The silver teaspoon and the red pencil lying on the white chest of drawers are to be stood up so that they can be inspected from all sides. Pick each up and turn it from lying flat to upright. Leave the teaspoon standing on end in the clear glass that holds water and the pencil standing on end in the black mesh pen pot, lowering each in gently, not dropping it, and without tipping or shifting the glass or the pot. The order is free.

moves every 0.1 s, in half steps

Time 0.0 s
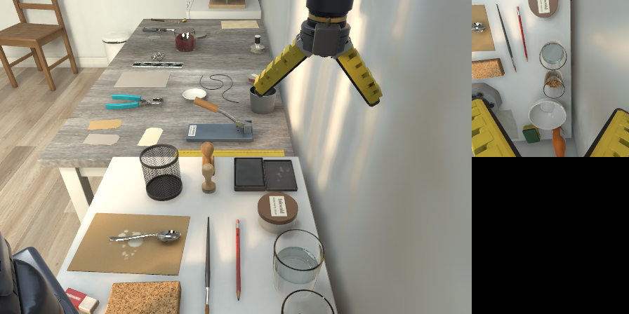C537 R519545342500600500598500482088e482473318

R500500500500500500493
R495512504497500500500
R488532511496498501482
R478554521491496502500
R472570529488494501485
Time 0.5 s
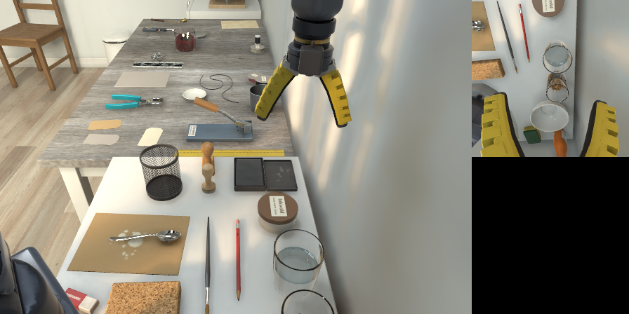C537 R515554345499600494599500484066e482476323

R468580537486494501500
R464586539483494500484
R463588540481492502500
R461588542481492502482
R460590540480492500500
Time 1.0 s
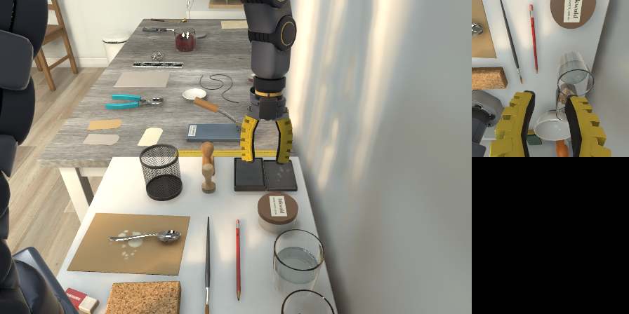C537 R505578356499597477600499491030e480491344

R463592538478492501486
R466590535480492503500
R469588528481492502500
R474582519483492500500
R483572510486494501500
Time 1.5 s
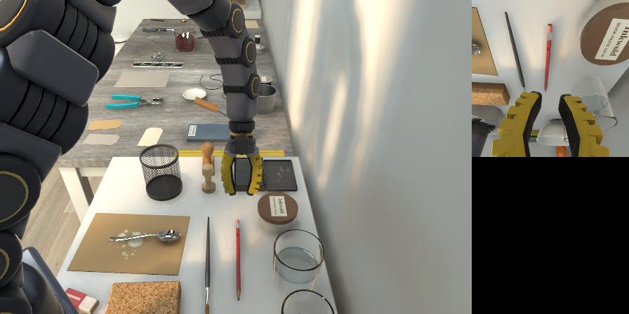C537 R497601363500591459600499499020e477513362

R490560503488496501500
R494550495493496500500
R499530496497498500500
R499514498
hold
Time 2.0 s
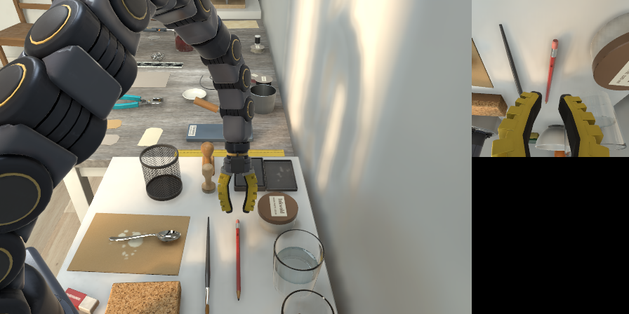C537 R496611362500589455600500501020e478524366

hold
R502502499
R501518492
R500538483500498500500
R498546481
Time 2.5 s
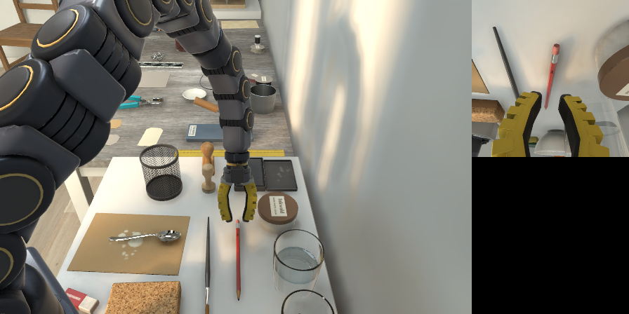C537 R496616360501589455600500502020e479527366

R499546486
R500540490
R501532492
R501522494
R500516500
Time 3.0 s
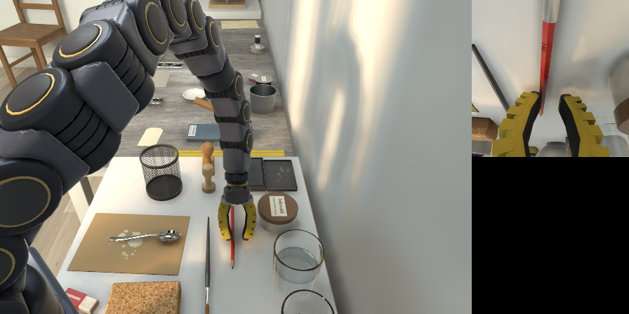C537 R495625358501589454600500502020e481535367

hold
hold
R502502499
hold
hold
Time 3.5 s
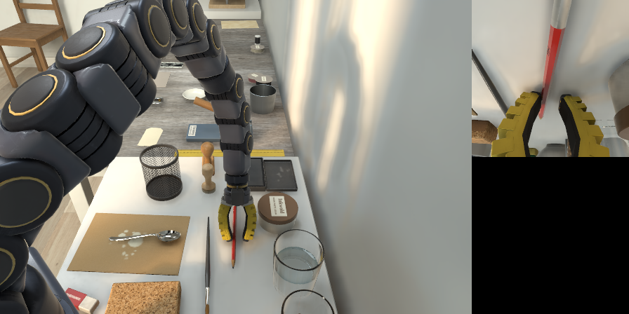C537 R496626358501589455600500502020e481536367

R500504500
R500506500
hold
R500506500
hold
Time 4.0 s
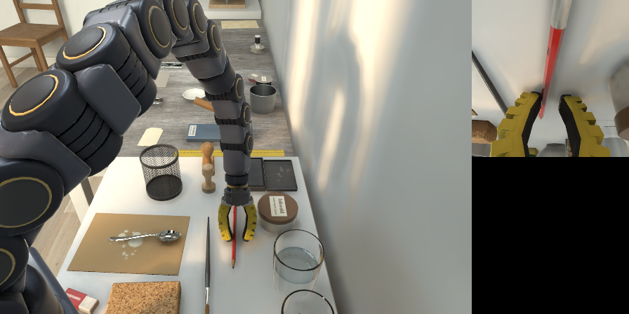C537 R496626358501589455600500502020e481536367

hold
R497492512
R496478528
R496476545500502500500
R495484556500504500500
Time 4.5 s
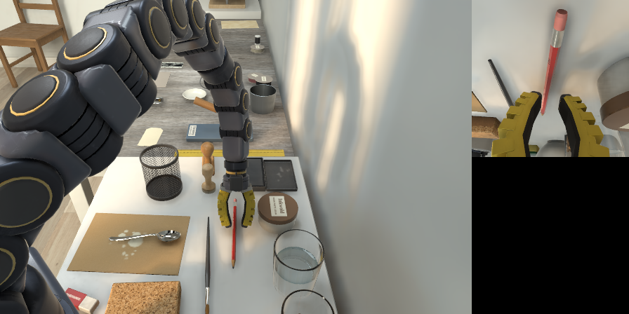C537 R495622365501589455600500501020e481534368

R494496555500504500500
R496506548500504500500
R498514534
R500518520
R500518510
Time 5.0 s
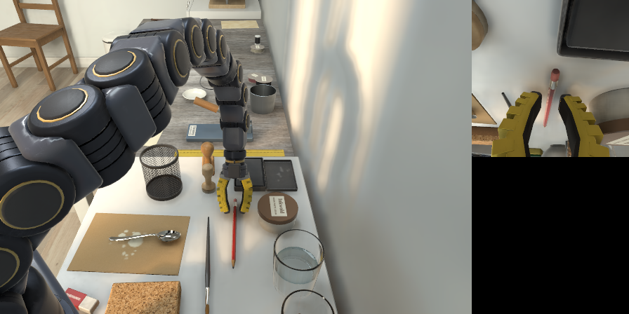C537 R494624375499589455600500498020e483540371

R500514503
R500508500
hold
hold
R500504500500500500490
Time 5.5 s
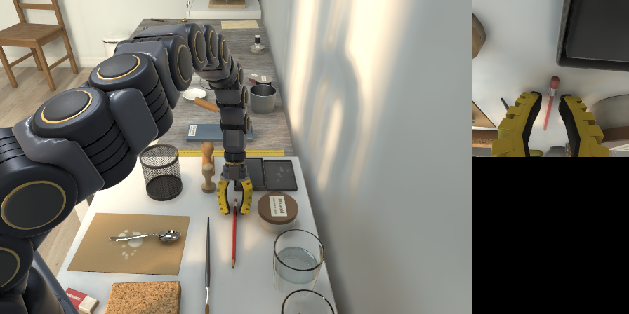C537 R494626375499589455600500498020e484541371

R500504500500500500490
R500504500500500500490
R503504500502500499486
hold
hold
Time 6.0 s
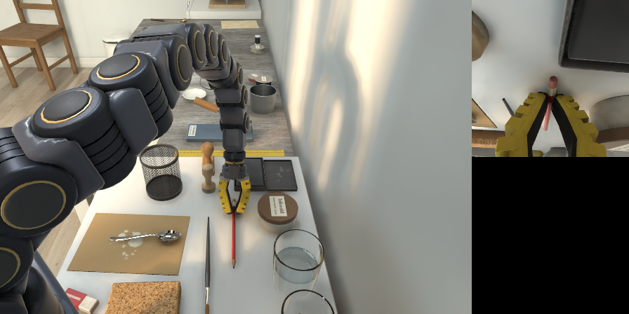C537 R494626376499589455600500498002e484541371

R502504496
hold
R502504496
R500502497
R500498497
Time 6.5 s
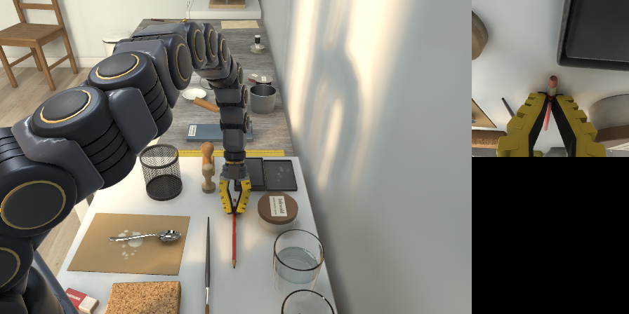C537 R494626376499589455600500498001e484541371

R500496497
R500488497
R500474500
R498454501
R498436501
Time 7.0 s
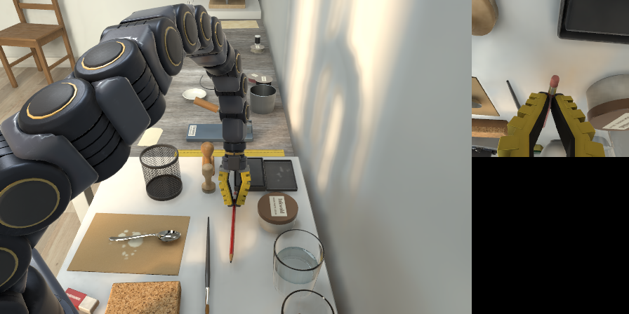C537 R494620375500589455600500498000e482536371

R491420504498498501500
R481408512498492501500
R465412524498486501500
R445426536500480500500
R426448548500476500500
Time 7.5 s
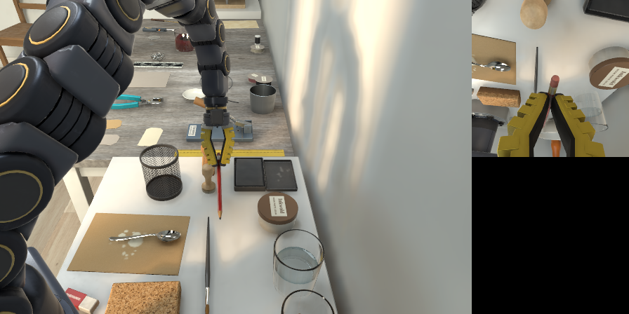C537 R485596382505589455599500511000e471519371

R416464555499476498500
R412480559500476500500
R413488558498478501500
R412496559500478500500e442518536
R413502558501478502500e434518539
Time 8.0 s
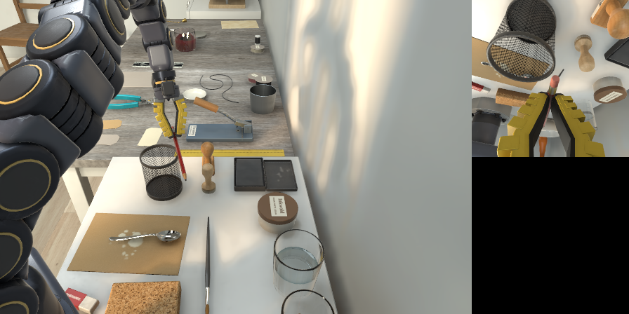C537 R463592397514589457595500530000e454521378

R421508552500478500500e435524536
R434514545500478500500e443532530
R448520537500480500500e451532524
R462530526500486500500e462532519
R480532513500492500500e476526511
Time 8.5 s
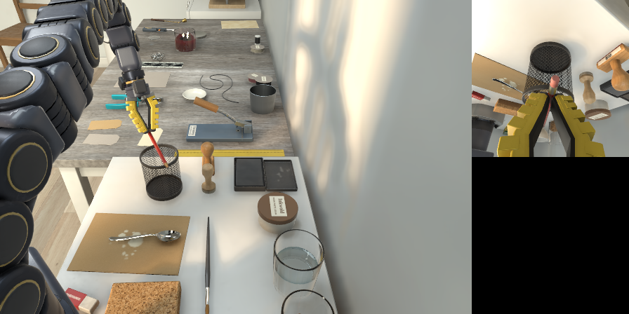C537 R446597408522589460588500548000e440529386

R492528506e488518507
R498518501
R498508501
hold
hold
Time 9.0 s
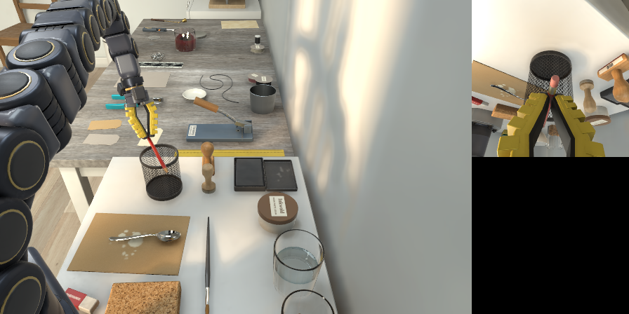C537 R446601409522589460588500548000e438532387

hold
R500500500500500500510
R500500500500500500508
hold
hold
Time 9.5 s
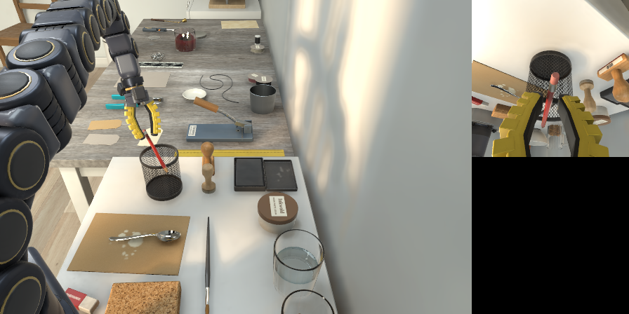C537 R446601409522589460588500548016e438532387

R500504500
R500510500
R500510500
R500506500e491498502
R500502500500500500484
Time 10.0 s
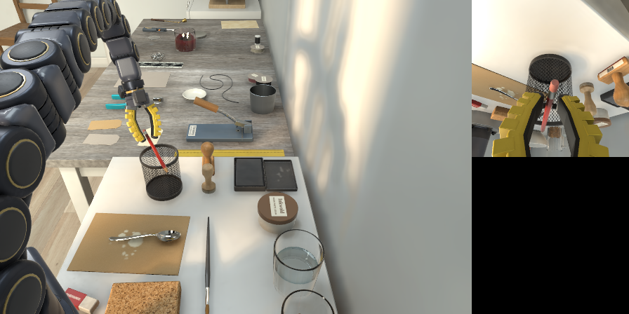C537 R445602409522589460587500549016e437533387

hold
R502500499500500500500
hold
hold
hold
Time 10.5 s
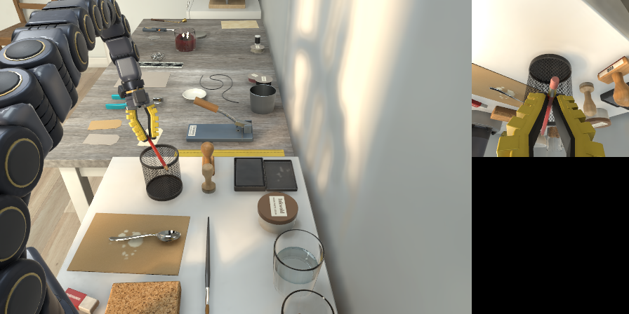C537 R446602409522589460587500549002e437532387

R497490500502498503500
R494478499506496508500
R492466499512494513500
R492460499516492518500
R490456497518488521500
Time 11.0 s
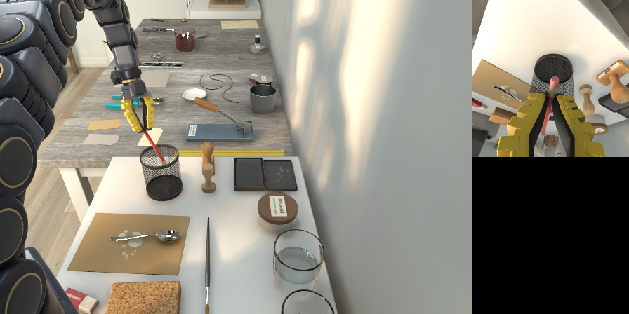C537 R444595408513595470584505553001e438522383

R489452498521488524500
R489452498522488526500
R492454499522486526500
R493454498521486524500
R495456496521488524500
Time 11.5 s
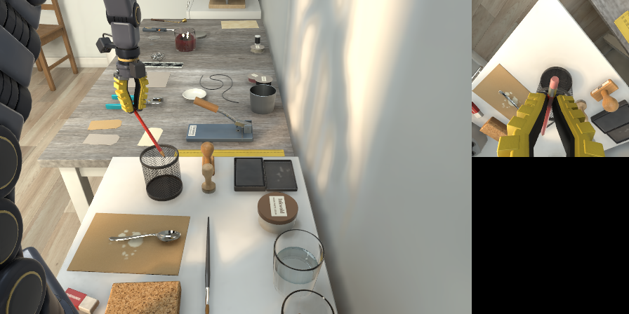C537 R441582407492599491575512565001e444504373

R496460495522488526500
R498462494522488526500
R500464493522486526500
R503468490520486527500
R506472491522488526500
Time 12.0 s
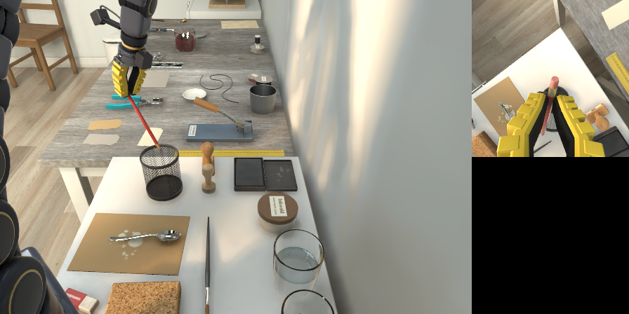C537 R441573406470595508564514575001e456495363

R507474492522488526500
R509476488522486526500
R510480487522488526500
R513486488522488526500
R515490486522488526500
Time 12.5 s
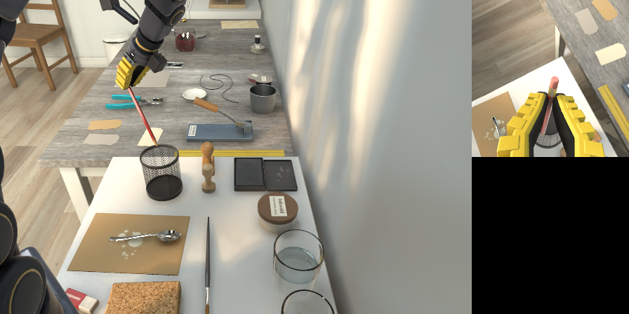C537 R444567402444580523551511585001e472496352

R518492484522488526500
R521496482521486524500
R523502480522486526500
R523510480522488526500
R521522482518490521500
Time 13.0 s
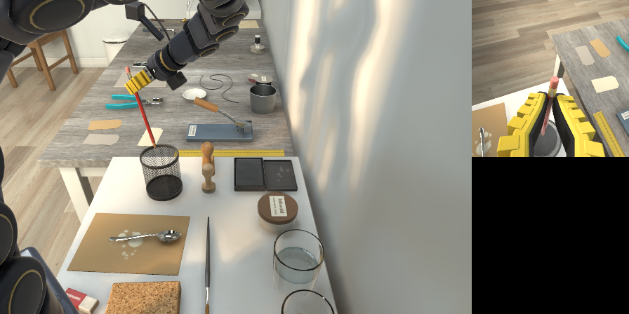C537 R449568397424558530539503592001e489508343

R518536487515490516500e529548496
R507556492e515544516
R496572501502498503500e504542529
R491570504e498538534
R492564503e496538528
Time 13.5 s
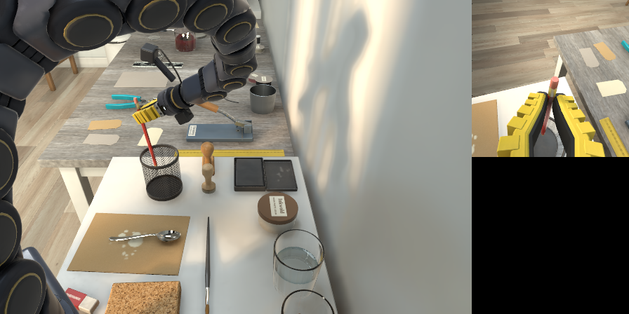C537 R450584396420552530535500594001e492521347

R492552503
R495542504
R497532502
R498526501e498514514
R498520501
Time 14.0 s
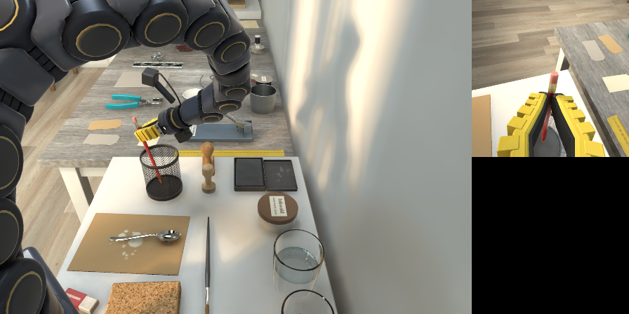C537 R448594397420552530535500594000e491528352

R498514501
hold
hold
hold
hold
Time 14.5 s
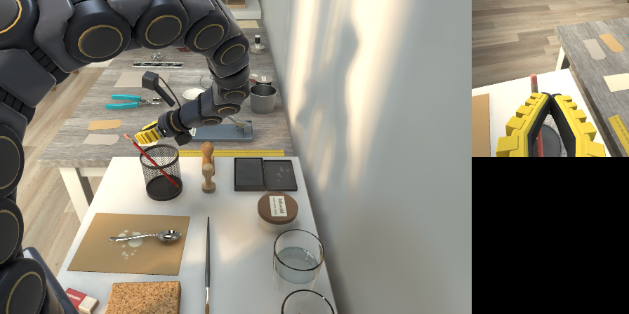C537 R448595397420552530536500593000e491529353

hold
R504494499498498491510
R508486497497494482500
R506482495495492476500
R505484494492492473519
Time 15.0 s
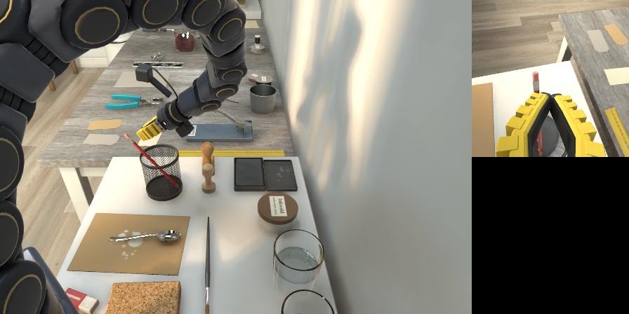C537 R450592396427563525531498595000e489523353

R504486495493490470500
R504488495492490469526
R499492496493490468500
R498498497493490468500
R493500498493490468500
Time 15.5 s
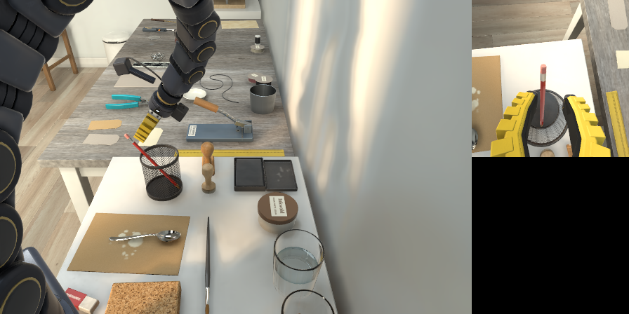C537 R450590395447584514521497598028e479510358

R490502497493490468500
R486504498493490470500
R484508499493490470500
R484510499492492473500
R486510501495494476500
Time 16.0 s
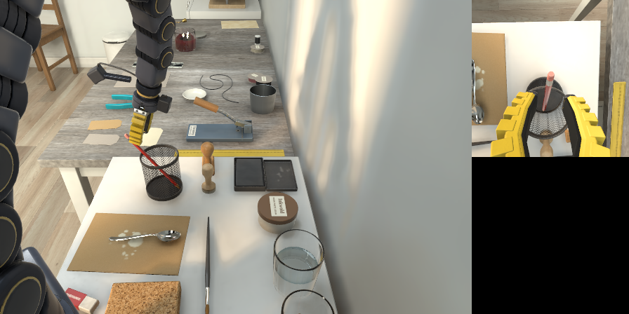C537 R446592395471596504512499599028e460504363

R487512502497494482500
R487514500498496487500
R487516500500498493500
R488516501
R493512500
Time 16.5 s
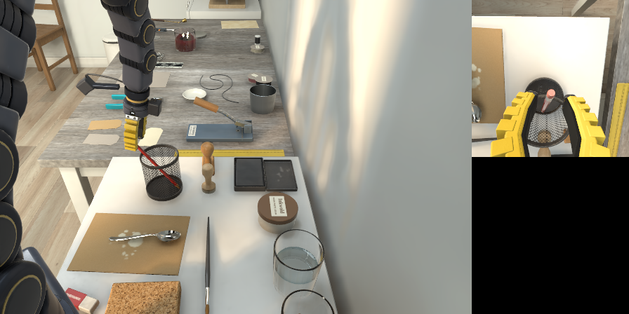C537 R443596395479598502509499600028e452506366

hold
hold
hold
R500500497499500498486
R499500496499500498472
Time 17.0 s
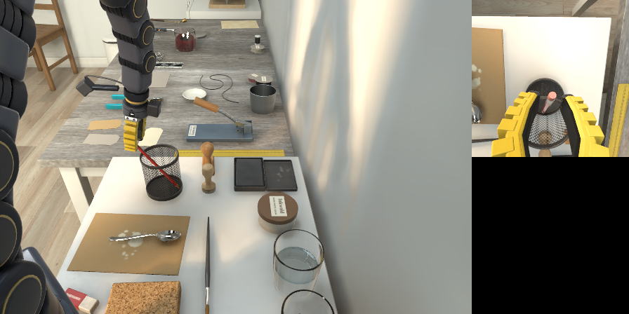C537 R443596395480598502509500600014e451506366

R499500496
hold
hold
hold
hold
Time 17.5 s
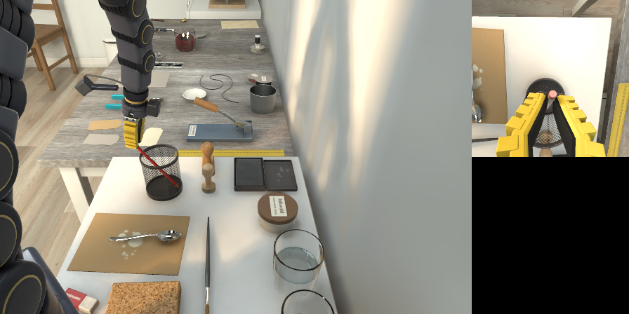C537 R443596394480598502509500600003e451505366

R500502500500500503500
R504498499500500507500
R506492498501500512500
R509486498502500516500
R512482499501500522500
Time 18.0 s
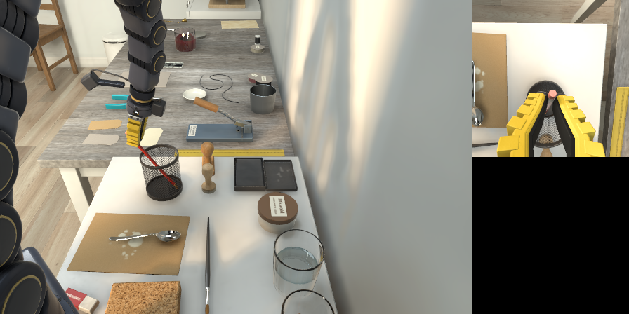C537 R444594394470595503509500600002e457505365

R512482499502498526500
R510484500503498528500
R510486500502500526500
R512488499502500526500
R510492500502500523500
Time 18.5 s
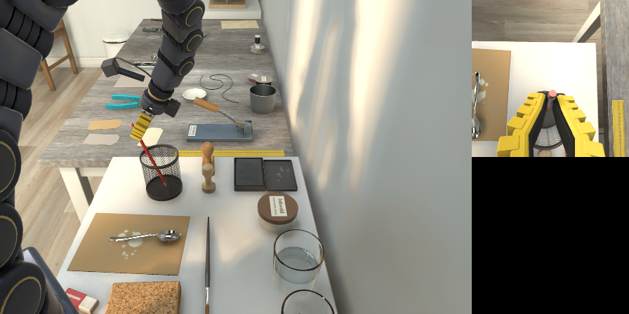C537 R447590394447585505509500600002e472508361

R510496500500500520500
R510498500502500516500
R506500498502500513500
R499502498
R493502500500500503500
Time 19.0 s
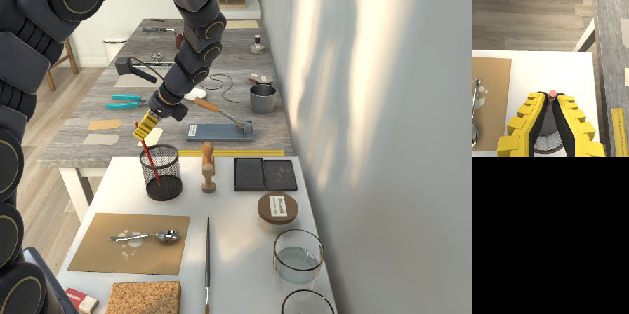C537 R448590394438578506509500600002e479512360

R491504502
R493506500
hold
hold
hold
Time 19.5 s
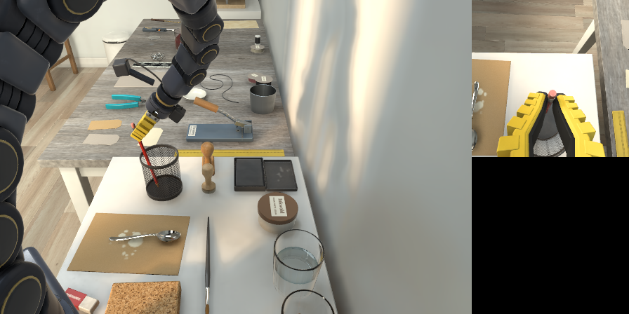C537 R447591394438578506509500600002e479512361

R500500500500500500514
hold
hold
hold
hold
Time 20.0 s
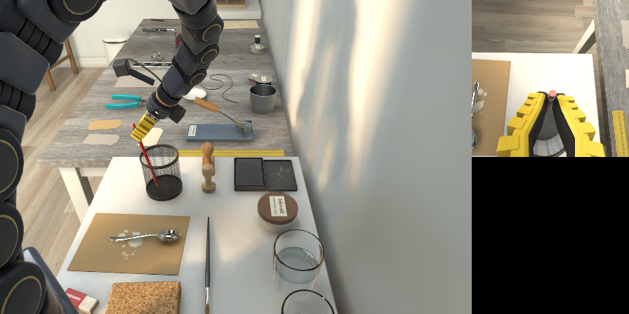C537 R447591394438578506509500600002e479512361

hold
hold
hold
R504488499
R516468498
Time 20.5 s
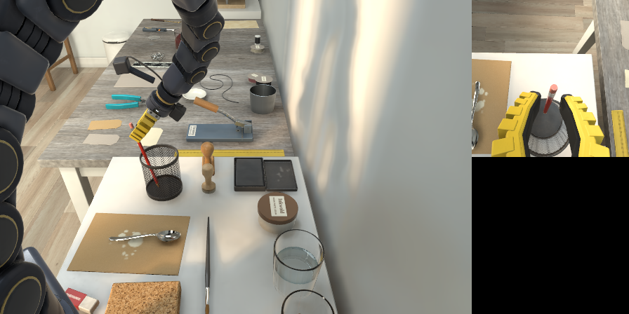C537 R448589394437578506509500600022e479512360

R529446496
R541430492499498496500
R548436474498496491508
R556458448499494486500
R554494429500494483506
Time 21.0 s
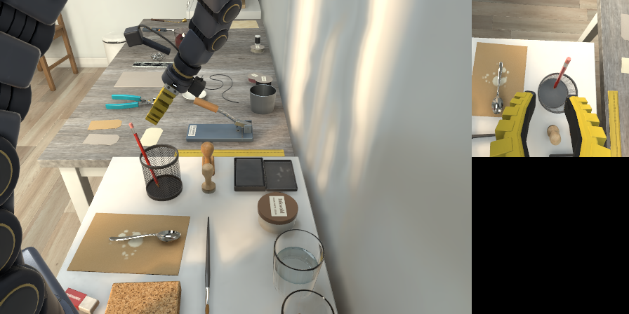C537 R461575385444583504506499600036e482499351

R544530419498494484500
R536556418499494486503
R527572422499494488500
R521578432498496491500
R514582439498498491500
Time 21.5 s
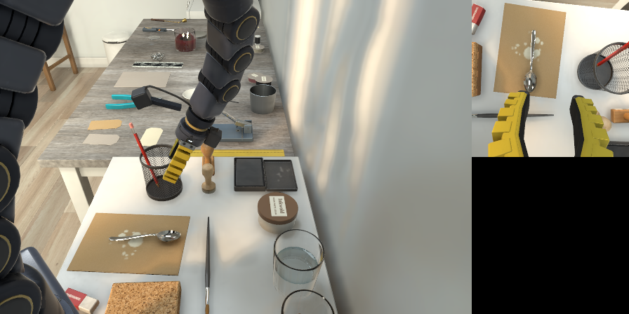C537 R468592364453588501501500600042e490502341

R506578451498498491500
R501572464500498493500
R495562476501498494500
R493552488
R495536496
